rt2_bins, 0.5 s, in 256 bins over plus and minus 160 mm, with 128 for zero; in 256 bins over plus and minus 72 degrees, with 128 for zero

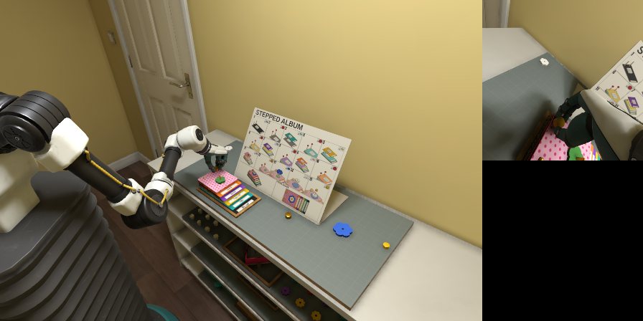R 476 -411 885, 0 1 -100, 83 -56 0, 13, tips 14 32 124, 24 60 126, 6 59 125, -10 42 57, -21 41 51. Base. Camera -468 -675 1558, 82 14 -56, 11 -99 -8

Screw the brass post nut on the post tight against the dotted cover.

0 128 128 128 128 128 28 255 128 128 128 128 127 127 128 128 128 127 129 128 128 129 127 128 128 128
